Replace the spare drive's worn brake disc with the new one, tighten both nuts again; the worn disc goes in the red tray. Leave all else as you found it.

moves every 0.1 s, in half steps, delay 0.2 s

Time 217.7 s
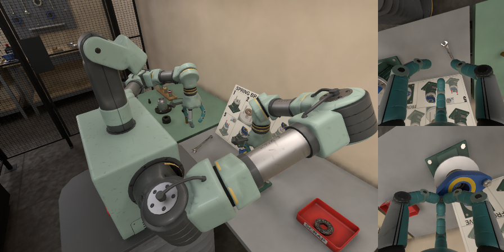C534 R550647398500600500538500592008t500488632i510507632m490506632e566559336 L491638463500600499426501568044t500530647i526485646m474485646e429592493

R500498496500618500500
R500498496502644501500
R500498496502654501500
R500498496500656500500
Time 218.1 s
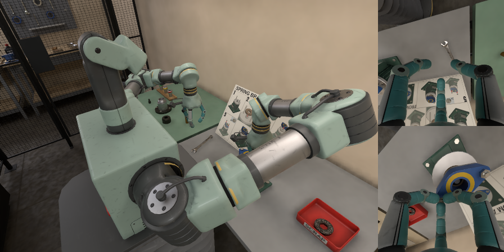C534 R550647398500600500565500576008t500488631i511507632m490506632e566560335 L491638463500600499426501568044t500530647i526485646m474485646e429592493

R500498496500656500500
R500498496500656500500
R499498497500656500500
R499498497500654500500
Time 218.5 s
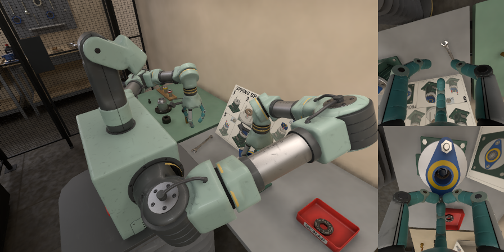C534 R550647398500600500599500487008t500487632i511506632m490505632e568564334 L491638463500600499426501568044t500530647i526485646m474485646e429592493

R499498497500654500500
R499498497500654500500
R499498497500654500500
R499498497500654500500
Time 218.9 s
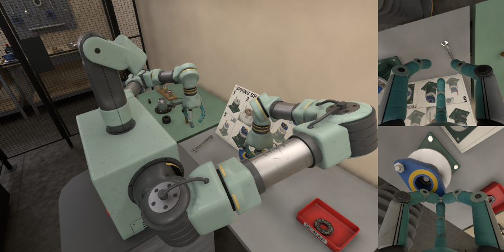C534 R550647398500600500561500421008t500487632i510506632m490505632e568566334 L491638463500600499426501568044t500530647i526485646m474485646e429592493

R500498496500654500500
R500498496500656500500
R500498496500656500500
R500498496500656500500
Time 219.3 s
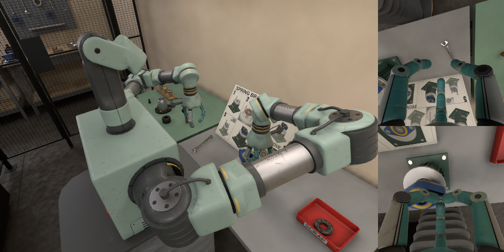C534 R550647398500600500467500406008t500487632i510506632m490505632e570571332 L491638463500600499426501568044t500530647i526485646m474485646e429592493

R500498496500654500500
R500498496500654500500
R500498496500654500500i493493494m510497493
R500498496500654500500
